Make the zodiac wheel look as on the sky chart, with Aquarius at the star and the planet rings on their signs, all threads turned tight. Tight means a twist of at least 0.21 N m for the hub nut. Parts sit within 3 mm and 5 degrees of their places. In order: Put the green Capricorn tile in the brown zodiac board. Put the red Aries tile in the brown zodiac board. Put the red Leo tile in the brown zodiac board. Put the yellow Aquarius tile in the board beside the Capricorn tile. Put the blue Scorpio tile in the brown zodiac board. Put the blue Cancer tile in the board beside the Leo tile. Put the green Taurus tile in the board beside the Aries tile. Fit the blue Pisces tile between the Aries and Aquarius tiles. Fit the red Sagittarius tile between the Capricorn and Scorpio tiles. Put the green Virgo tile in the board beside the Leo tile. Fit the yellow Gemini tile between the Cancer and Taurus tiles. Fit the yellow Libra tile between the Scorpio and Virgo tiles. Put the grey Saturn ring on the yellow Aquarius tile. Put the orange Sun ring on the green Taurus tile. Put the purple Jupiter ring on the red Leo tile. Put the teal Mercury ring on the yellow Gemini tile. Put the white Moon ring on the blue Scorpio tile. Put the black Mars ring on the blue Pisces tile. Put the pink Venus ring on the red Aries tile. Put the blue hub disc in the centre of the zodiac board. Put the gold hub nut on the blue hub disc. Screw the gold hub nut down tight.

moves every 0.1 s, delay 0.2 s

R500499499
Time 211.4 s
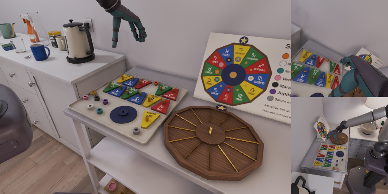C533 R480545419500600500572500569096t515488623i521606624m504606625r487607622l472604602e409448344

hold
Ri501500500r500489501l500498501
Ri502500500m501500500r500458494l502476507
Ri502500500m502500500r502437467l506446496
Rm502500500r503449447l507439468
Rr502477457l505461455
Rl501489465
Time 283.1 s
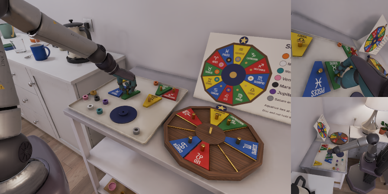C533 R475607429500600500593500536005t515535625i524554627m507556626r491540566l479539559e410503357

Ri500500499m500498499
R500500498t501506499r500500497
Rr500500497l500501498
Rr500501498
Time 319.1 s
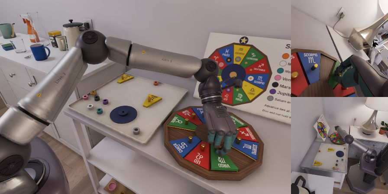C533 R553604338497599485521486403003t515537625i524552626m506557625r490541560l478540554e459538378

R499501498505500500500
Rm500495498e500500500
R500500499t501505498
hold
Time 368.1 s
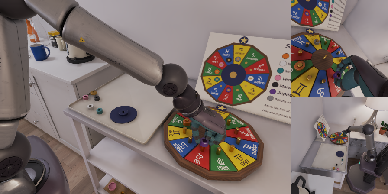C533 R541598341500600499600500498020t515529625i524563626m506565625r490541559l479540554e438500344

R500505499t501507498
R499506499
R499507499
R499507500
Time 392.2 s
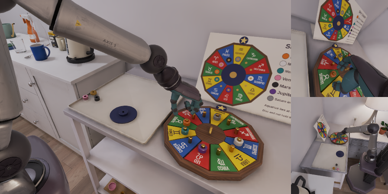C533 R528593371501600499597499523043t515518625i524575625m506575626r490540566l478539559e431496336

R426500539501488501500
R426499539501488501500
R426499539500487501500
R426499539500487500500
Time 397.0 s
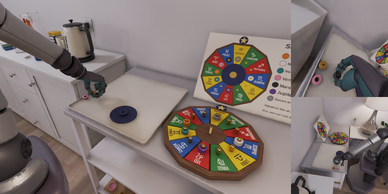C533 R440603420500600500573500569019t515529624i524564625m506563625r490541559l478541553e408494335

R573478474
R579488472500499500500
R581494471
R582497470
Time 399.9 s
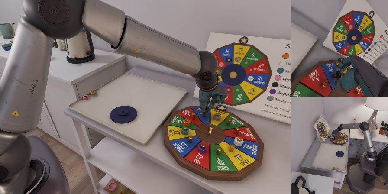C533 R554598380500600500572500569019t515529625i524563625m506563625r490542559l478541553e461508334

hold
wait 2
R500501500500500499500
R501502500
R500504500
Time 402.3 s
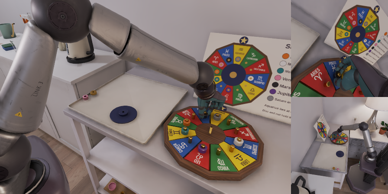C533 R554605381501600500572499569019t515529625i524564625m506563625r490542559l478541553e464510334

R499485500t500489500i500511500m500512500r500500502l500500502
R496480501t500492500i500509500m500510500r500500503l501498503
R490478503r500500504
R476478507500499500500l500499504
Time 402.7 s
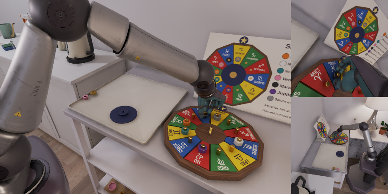C533 R554603380501600500572499569031t515523625i524569625m506569626r490542559l478541554e463509334

R460480512r500500502
R444484517500498500500r500500502l500500502
R432489522500498500500l501500501
R425494524l501500501
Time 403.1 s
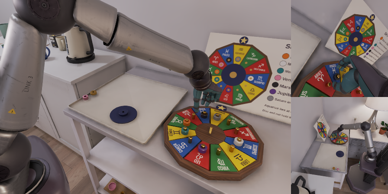C533 R546596383501600500572499570042t515518625i524575625m506576626r490542563l478539558e453503334

R422497524500498500500r500499501
R421498524500497501500
R421499524r500499501
R421499524500497501500r500499501
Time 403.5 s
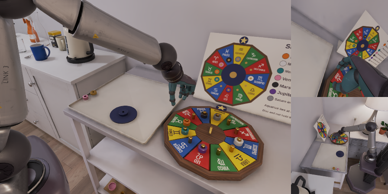C533 R526594390501600500571499571042t515518625i524575625m506576626r490541565l479539559e441498332

R421500524
R421500524500498500500
R422500524500498500500
R421499524500498500500
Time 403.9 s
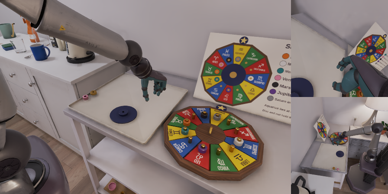C533 R501594398501600500568499573042t515518625i524575625m506576626r490540566l479539560e426494329

R422499524500498501500
R421499524500498501500
R422499524500498501500
R421499524500498500500
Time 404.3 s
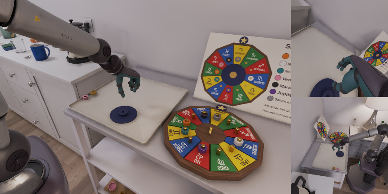C533 R473594408501600500566500575042t515518625i524575625m506576626r490540566l479539560e416492323

R422499524501498500500
R422501524501498500500
R424504523500498501500
R433509521500498501500
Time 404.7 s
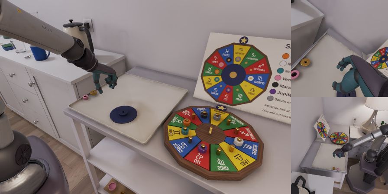C533 R451594415501600500565500576042t515518625i524575625m506576626r490540566l479539560e414492322

R446514516
R464517510
R480516505
R491511502
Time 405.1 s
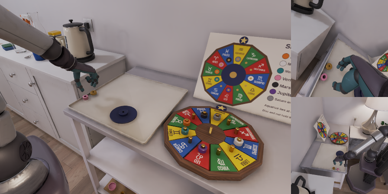C533 R429596422500600500563500577042t515518625i524575625m506576626r490540566l479539560e412493327

hold
R499502499
hold
hold
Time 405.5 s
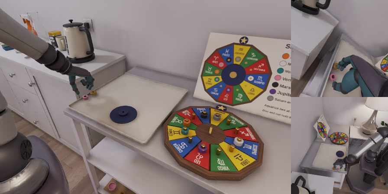C533 R423600424500600500563500578042t515518625i524575625m506576626r490540566l479539560e410494331

hold
hold
hold
R502499499
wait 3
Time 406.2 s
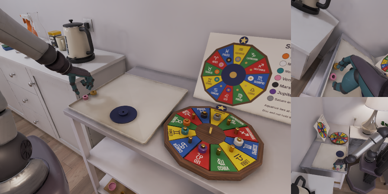C533 R423601424500600500563500578042t515518625i524575625m506576626r490540566l479539560e410494331

hold
R500508499t500506500i500495500m500494500
R500516499500499500500
R500522499t500506500i500495500m500494500
R500523499t500505500i500495500m500494500
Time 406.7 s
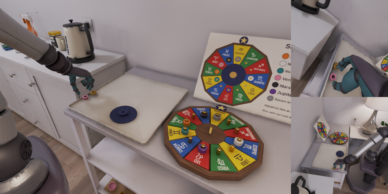C533 R424602424500600500563500578037t515521625i524573625m506573626r490540566l479539560e410494331

R500519499t500505500i500495500m500494500
R500514499t500505500i500495500m500494500
Rt500506500i500495500m500494500
R500503499t500501500i500495500m500499500
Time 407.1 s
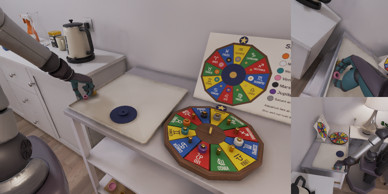C533 R424609424500600500562500578022t515528625i524566625m506564626r490540566l479539560e408495337

Rt500503499i500499500m500498499
Rt501507498i499499499m500496498r500500499l500500499
Rr500500497l500500497
Ri499498499m500497499
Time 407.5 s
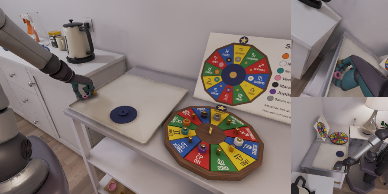C533 R424610424500600500562500578020t515528625i524564626m506563626r490540566l479539560e408495338

Rr500500497
Rt500506499r500500497l500501498
R500496499
R501490499r500501498l500501498
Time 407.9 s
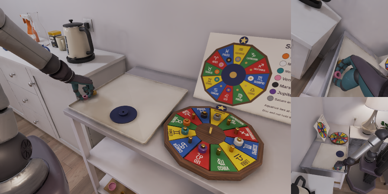C533 R424610424500600500562500578020t516529625i524564625m506563625r490540562l479539557e408495338

R504480498m500496499
R510469496501499500500
R523463491500497500500r500501499
R541462484500495500500
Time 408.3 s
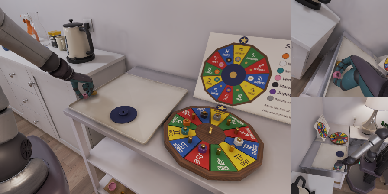C533 R424606423500600500562500578020t515529625i524564625m506563626r490541560l478540554e409495336

R558468477500493500500
R568478473500492500500
R571486472500491500500
R568493474500491500500
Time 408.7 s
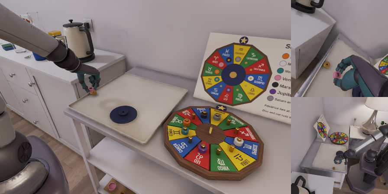C533 R440595417500600500557500582020t515529625i524564625m507563626r490542559l478540554e414492322

R565496475501492499500t499507498l500500499
R563498476501492499500
R562499476501492499500
R564499475500492499500
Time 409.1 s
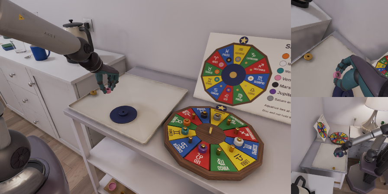C533 R461593409499600500550501587019t515529625i524564625m507563626r490542559l478540554e416492319

R568499474500491499500
R573499473501491499500
R575499471501490499500e530506527
R576499471501490500500
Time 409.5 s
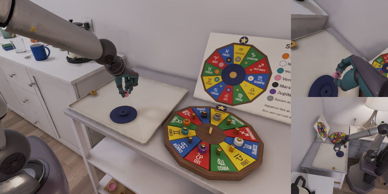C533 R479593402500600499543501590019t515529624i524564625m507563626r490542559l478540553e419492323

R576499471501490499500
R576499470501490499500
R576499470501490499500
R575500470500490500500
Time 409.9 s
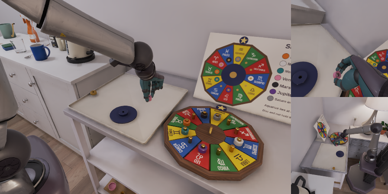C533 R506593392500600500532500595019t515529624i524564625m507563626r490542559l478540553e433496333

R575501470500490500500
R570504472500491500500
R561507475500493500500
R545510481500495500500
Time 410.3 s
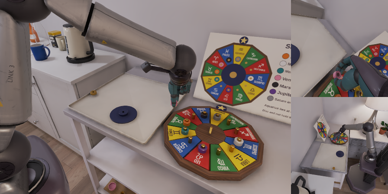C533 R530593383500600500521500598019t515529624i524564625m507563626r490542559l478540553e451503337

R529512487
R515510493500498499500
hold
hold
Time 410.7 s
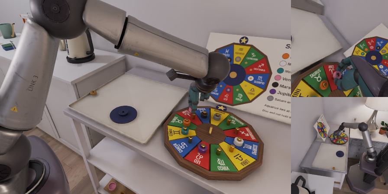C533 R543597378500600500516500599019t515529624i524564625m507563626r490542559l478540553e462510338

R500501499
hold
hold
R499499500
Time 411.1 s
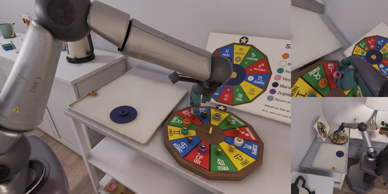C533 R543598378500600500516500599019t515529624i524564625m507563626r490542559l478540553e463510338

hold
hold
R498498500
hold
R498499500
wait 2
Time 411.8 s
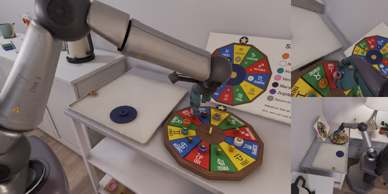C533 R543597378500600500516500599019t515529624i524564625m507563626r490542559l478540553e462510338

hold
R500501500501500499500
R500503500501500498500
R500505500t500506499i500498500m499495498
R500506500
R499506499e502503504
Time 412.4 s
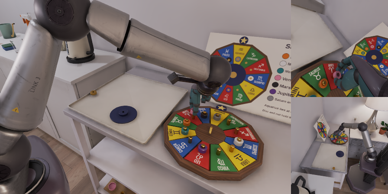C533 R543598378501600500516499599019t515529624i524564625m507563626r490542559l478540553e463510338

R499507499
R499507499
R499507499
R500507499
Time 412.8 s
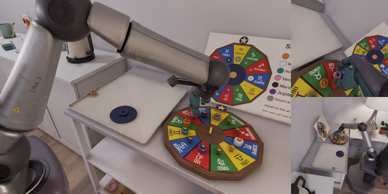C533 R543601378502600501516499599019t515529625i524564625m506563626r490542559l478540553e463511339

R500507500
R500507500
R499507500
R499506499
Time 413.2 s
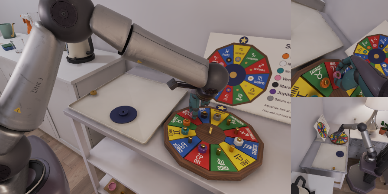C533 R543603378502600501516499599019t515529625i524564625m506563626r490542559l478540553e464511339

hold
hold
hold
hold
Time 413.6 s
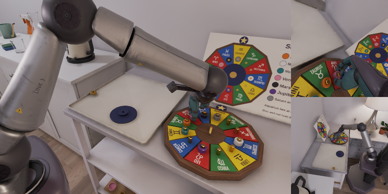C533 R543605378502600501516499599019t515529625i524564625m506563626r490542559l478540553e464512339

hold
R500500499
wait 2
R500501499t500504499m500497499
Rt500501500i500499500m500499500
R499499499t500498500i500502500m500502500
R499497499t500496500i500504500m500504500
R499491499t500493500i500507500m500508500r500500501l500500501
R499485500t500483500i500517500m500519500r500500502l501499502
R496480501t500482500i500518500m500519500r500500503l501499504
